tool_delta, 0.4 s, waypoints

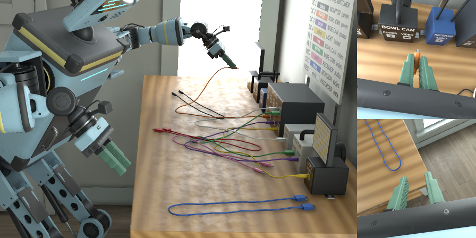R -113 527 1158, 69 71 -12, -18 0 -98, 30. L 250 516 2204, 70 71 -8, -11 -1 -99, 11. Base. Camera 679, 1 33 94, 100 -4 0

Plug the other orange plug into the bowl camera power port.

R501500499500500500500 L462429571509500492490 B500500500
